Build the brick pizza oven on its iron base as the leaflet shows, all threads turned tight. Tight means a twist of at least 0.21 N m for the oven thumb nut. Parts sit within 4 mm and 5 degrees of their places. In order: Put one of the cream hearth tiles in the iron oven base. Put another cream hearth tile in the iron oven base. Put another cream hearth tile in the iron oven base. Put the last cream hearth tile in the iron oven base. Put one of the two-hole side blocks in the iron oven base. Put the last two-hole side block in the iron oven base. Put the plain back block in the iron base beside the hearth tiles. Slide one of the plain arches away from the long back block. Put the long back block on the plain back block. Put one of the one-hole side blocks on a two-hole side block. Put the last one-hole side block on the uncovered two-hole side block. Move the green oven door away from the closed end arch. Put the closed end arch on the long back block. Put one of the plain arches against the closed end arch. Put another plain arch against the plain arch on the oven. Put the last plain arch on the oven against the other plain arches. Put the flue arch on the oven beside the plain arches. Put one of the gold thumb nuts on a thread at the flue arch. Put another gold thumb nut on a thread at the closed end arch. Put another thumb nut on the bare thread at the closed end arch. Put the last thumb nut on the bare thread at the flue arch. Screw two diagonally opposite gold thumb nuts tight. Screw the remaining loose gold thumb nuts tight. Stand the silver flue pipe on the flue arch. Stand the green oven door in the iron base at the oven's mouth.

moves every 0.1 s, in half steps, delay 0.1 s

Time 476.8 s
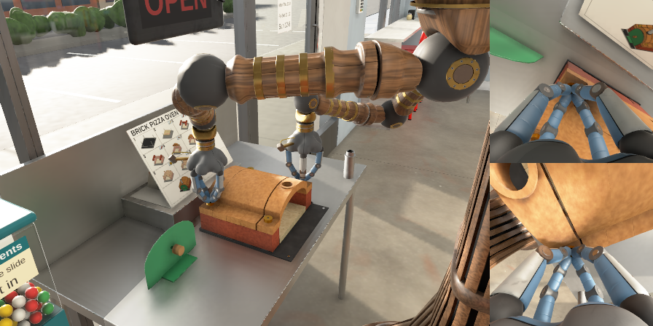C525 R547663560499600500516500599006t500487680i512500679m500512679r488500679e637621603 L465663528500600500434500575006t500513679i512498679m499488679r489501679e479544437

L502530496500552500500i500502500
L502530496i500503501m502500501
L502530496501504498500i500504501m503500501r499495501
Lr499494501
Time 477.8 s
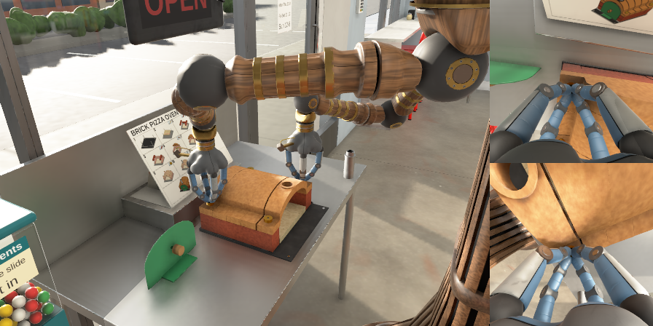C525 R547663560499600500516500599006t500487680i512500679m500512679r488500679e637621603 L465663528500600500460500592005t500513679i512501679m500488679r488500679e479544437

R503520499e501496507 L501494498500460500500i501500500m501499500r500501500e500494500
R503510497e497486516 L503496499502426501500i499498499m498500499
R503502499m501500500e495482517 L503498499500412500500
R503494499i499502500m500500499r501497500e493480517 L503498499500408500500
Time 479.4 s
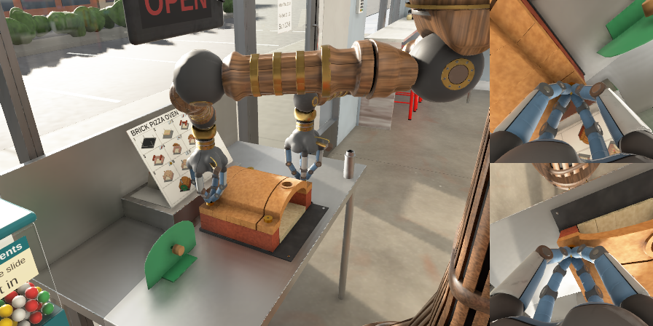C525 R547662560500600500400500493007t500487680i513500679m500513679r487500679e625584628 L465662528500600500476500403007t500513679i513500679m501487679r487500679e479541437

R501500498500412500500 L502500496500416500500
R501500498500406500500 L501500498500412500500e501502507
R503498499500404500500 L501500498500408500500
R503498499500404500500 L501498498500408500500e501500507
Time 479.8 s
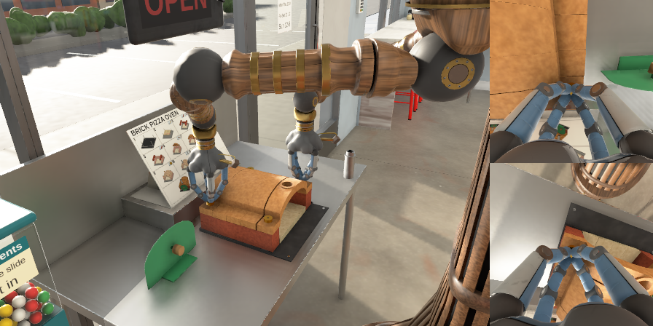C525 R547662560500600500422500437007t500487680i513500679m500513679r487500679e621575631 L465662528500600500532500405007t500513679i513500679m501487679r487500679e479541437

R501500498498404499500 L502500496502408501500
R501500498498404499500 L501500498502408501500e500506504
R501498498500404500500e472450503 L503500499501410498500e499504508
R503498499500404500500 L503498499500410500500
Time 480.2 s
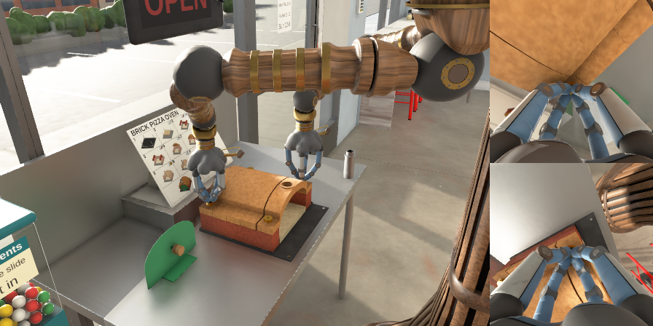C525 R547662560500600500494500400007t500487680i513500679m500513679r487500679e614560633 L465662528500600500590500457007t500513679i513500679m501487679r487500679e479540438

R500498500500404500500 L501498498500408500500e501498507
R503500499500404500500e471454496 L503500497500408500500
R503498499500404500500 L503498499500410500500
R501500498500404500500 L503498499502410501500e499502506
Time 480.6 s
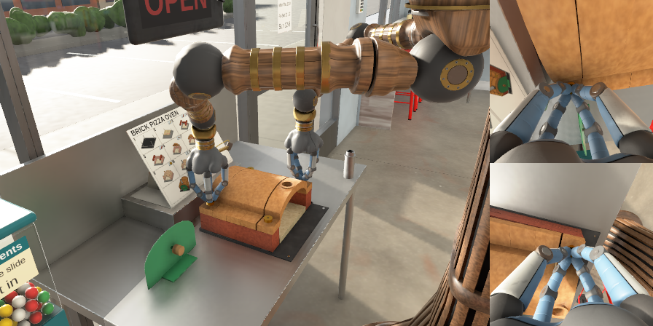C525 R547662560500600500564500423007t500487680i513500679m500513679r487500679e608549632 L465662528500600500597500526007t500513679i513500679m501487679r487500679e479538439

R501500498500404500500 L501500498502408501500
R503498499500404500500e475458492 L501498498500408500500e499504508
R503498499498408499500 L503500499500414500500e500502511
R501506498498442499500 L503504499500444500500
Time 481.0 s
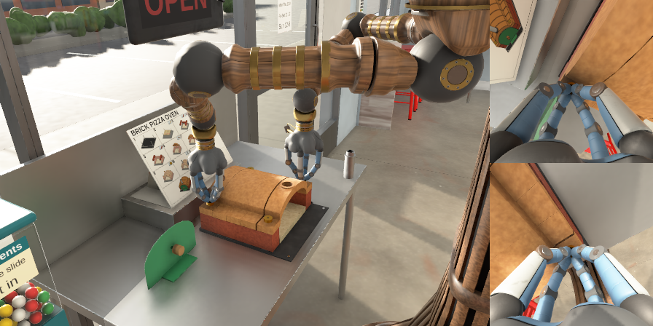C525 R547662560500600501597500477007t500487680i513500679m500513679r487500679e604542631 L465662528500600500564500577007t500513679i513500679m501487679r487500679e479538439

R501512498499480502500 L503510499
R503508499 L501508498
hold
Lm499501500
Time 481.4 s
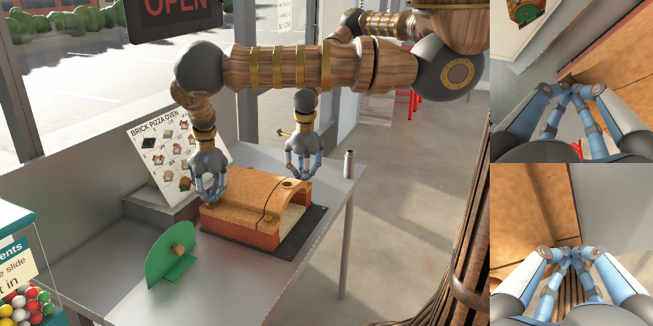C525 R547663560500600500600500504006t500487680i513500679m500513679r488499679e602540630 L465663528500600500543500590007t500513679i513500679m501487679r487500679e479538439

Rr500501500
R500504500500506500500 L501508498500504500500
R500506500500538500500m500499500 L501508498500536500500m499501500r501501500e499536491
R500508500500576500500 L501510498502572501500m499502500e499538487
R503510499500594500500 L503512499502590501500m499502500e501526494
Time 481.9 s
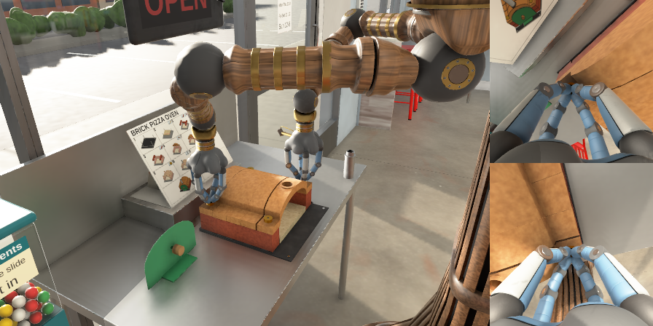C525 R547663560500600500600500492006t500487680i512500679m501512679r488500679e603542631 L465663528500600500552500585006t500513679i513500679m500487679r488501679e479540438

R501510498500598500500 L500514500500594500500e501520507
R500512500500600500500r500499501 L500516500500594500500m501501500r500498500e501520507
R500514500500600500500i500502501m498500501 L501516498500594500500m503500500r500496500e501520503
R500516500500600500500m496500501 L499518497500594500500t500498499r500495500e501520503
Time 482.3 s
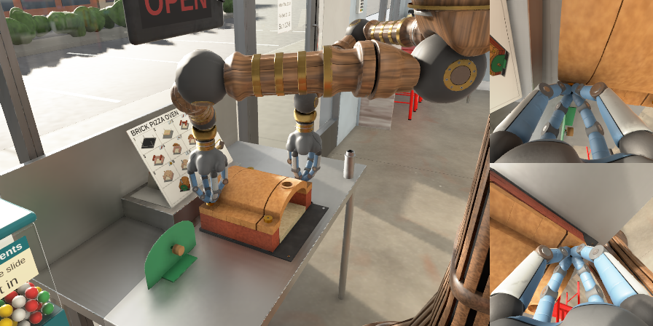C525 R547663560500600500563500422006t500486680i513498679m503512679r488502679e611554633 L465663528500600500597500524005t500514680i512500678m497489678r488503678e479543437

R500518500501600498500i500503501r501496501 L499520497500594500500m504499500r500494500e502514501
R500520500501600498500i500504500m494501500 L501520498500594500500m506499501e502514501
R501522503503600499500i500505501 L500522500500594500500t500498499i501502501r499492501e502518501
R503524503501600498500 L500524500500596500500i501503502m507498502r498491502e502518501
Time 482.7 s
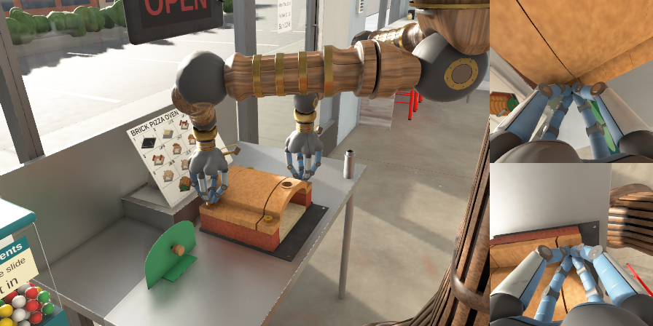C525 R547663559499600500493500400007t500486680i512498679m503512679r489506679e616566632 L465663528499600500590501456005t500515680i511498678m496490678r489504678e479543437

R503524503501600498500i500506501m496500501r499492501 L501526498500596500500r498490502e501520503
R503526503501600498500m498500500r499491500 L501528498498594499500i502504502m508497502r498490502e502520505
R503528503501582498500i501508501r498490501 L501528498498576499500i502505502m509497502r497489502e502520505
R499526502501554498500i502509501m495498499r497489501 L501528498498552499500t500499499i502507502m509496502r497488502e502520505
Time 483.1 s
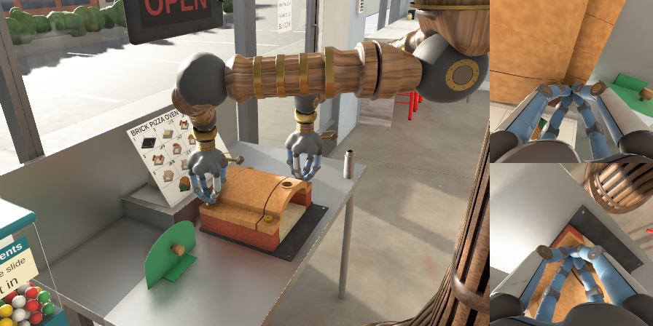C525 R547663559499600499434499425009t500486680i511496678m504514680r489505678e621575631 L465663528499600501548501412006t500515680i511496678m497489678r489504678e479544437

R498526504502540496500i503510501m494498498r497488501 L501530498498538499500i503507502m510496502r497487502e502520505
R497502501500490500500i504511501m493497498 L497502501500488500500i503509502r496486502
Ri504511502r497487502 Lm510496502r496485502
Ri502503501m492496498r499498501 Li501503500m501499499r498494500
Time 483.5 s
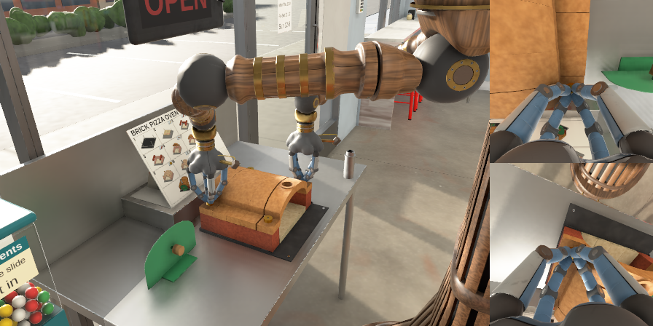C525 R547663560498600498424498436009t500486680i513502679m502514680r488497678e624579630 L464662529500600501535501406009t500514679i513503680m504486680r487494680e479544437

Ri501501501m499498499r499502501 Li500499500m495502499r500504499
Ri501500501m501498499r499503501 Li500498500m494502499r501508499
Ri500499501m502497499 L504506495i500498500r501507500
Rt500501499 L504510495i500498500
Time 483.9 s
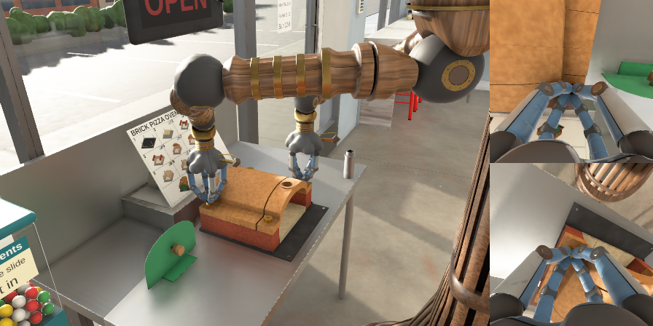C525 R546663560499600499424498435009t500486680i512502679m499514680r488498679e623578630 L464663529500600501535501406007t500514679i513502679m501487679r485496679e479544436

Rt500501499i501498501 L503512497500516500500i500498500r502502499e502506512
Rm502498499r500501500 L503514497500552500500e502506512
L503514497500582500500i500498500r503501498e501514507
Ri501497500 L502516496499592502500t500500501m501502499r504500498e501518507
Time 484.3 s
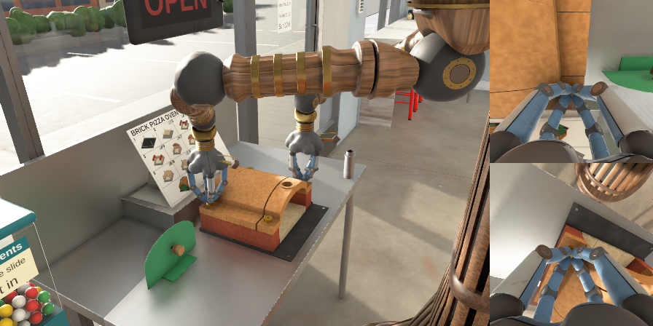C525 R546663559499600499424498435009t500486680i512502679m499514680r488499679e623578630 L464663528500600501518501402006t500513678i512500678m499486679r484500680e479543437

Rr500501500 L502518496499594502500i501501501r505498498e501520507
L502518496500594500500t500501500i498502499m502504498r506498497e501520507
Ri501498501m501498499r500502500 L500520496500592500500t500498498i494503497m504507496r509499495e501518507
L502522494499576502500e502512505
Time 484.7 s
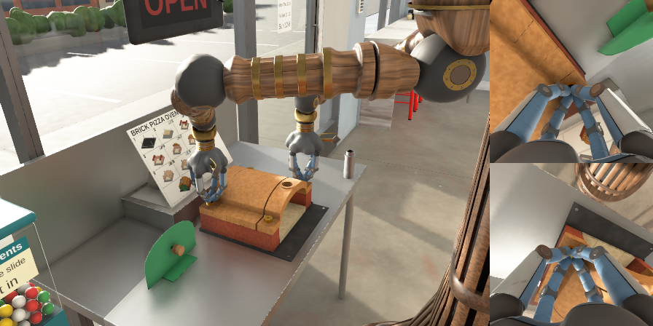C525 R547663559499600499424498435009t500486680i512500679m500514680r488499679e623578630 L464663529500600501452501413003t500511678i512496678m495488679r485501680e479544436

Ri501498501 L506522492498552504500t500497499i494503497m505507496r510499495
R501500498500500500500m501497499r499501501 L501498498500482500500t500497498i493503496m506508495r511498494
Rm500496498
Rt500502499m500498499 Lt500497498i494502497m504508495r509498495
